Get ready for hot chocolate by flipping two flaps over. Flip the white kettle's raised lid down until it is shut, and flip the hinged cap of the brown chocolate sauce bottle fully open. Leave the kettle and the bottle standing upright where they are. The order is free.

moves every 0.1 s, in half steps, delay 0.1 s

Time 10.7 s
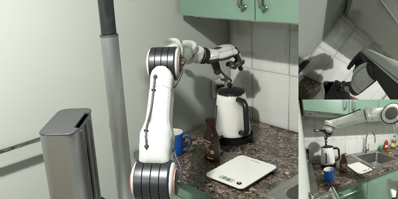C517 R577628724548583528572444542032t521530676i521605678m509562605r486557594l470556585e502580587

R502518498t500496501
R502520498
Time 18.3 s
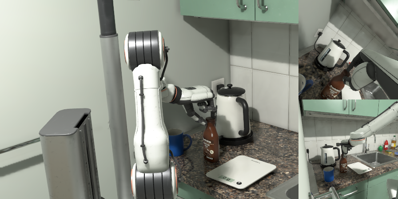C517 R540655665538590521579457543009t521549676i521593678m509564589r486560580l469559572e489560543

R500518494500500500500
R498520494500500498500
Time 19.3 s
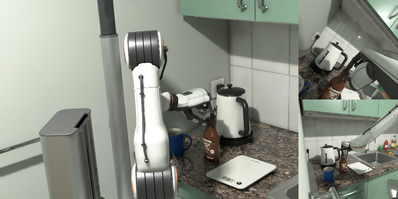C517 R541656665548583527573445539006t522552674i526594679m509564589r486561579l469559572e489561546

R500520496500500496500
Rt503525490i502462486
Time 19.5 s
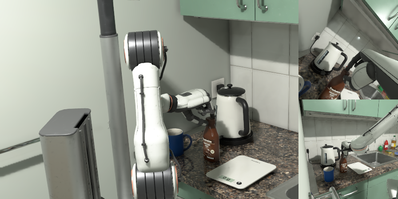C517 R540656665551582528572442539006t522553674i526595679m509564589r486561579l469559572e488561547

Rt502520493i501465488r499500500l500500501
hold
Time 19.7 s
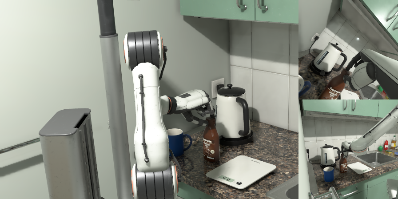C517 R540656665551581529571441538005t521553674i524595679m509564589r486561579l469559572e488561547

hold
R504516496496500504500t503519493i505467489m500500501r500500501
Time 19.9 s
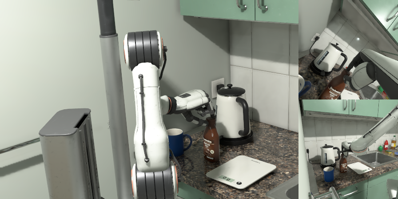C517 R540656665551581529571441539006t520553674i521595679m509564589r485561580l468559572e488561547

R504514496493500508500t503514496i505472492m500499502r500499501l501499501
R504514496493500510500t503509498i504477494m500499503r500499502l501499502
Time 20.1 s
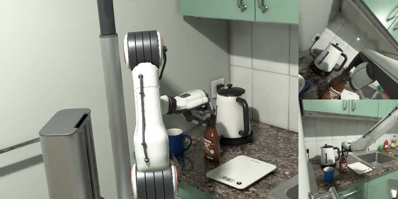C517 R540656665550582528571442539006t520553674i521596679m509564589r485561580l468559573e488561546

R504512494493502510500t502505499i503482496m500499504r500499503l501499503
R504512494493502510500t501500500i501487497m500499504r500499504l501499503
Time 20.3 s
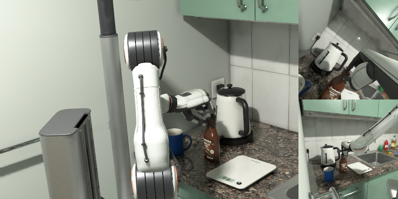C517 R540656665549583527573444540006t521552675i521595679m509563591r486560582l469558574e489561546

R504514496493500510500t501498501i501490498m500499505r500499504l501499504
R504512496493500510500t501499500m500500505r500499504l501499504
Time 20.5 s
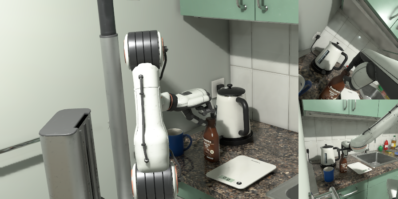C517 R540656665547585526574447540007t521550675i521595679m509562594r486559584l469558576e489561545

R504512494493500510500m499500505r500499503
R504512496493500510500t500502499r500499502
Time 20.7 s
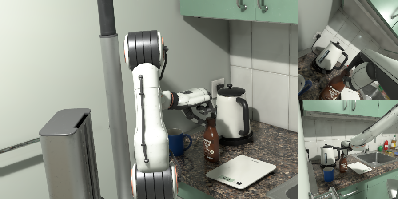C517 R540656665545586525575449541009t522548675i521595679m510562597r486559587l469557579e489561544

R504512496495500510500l501500501
R502512494495500510500r500500501
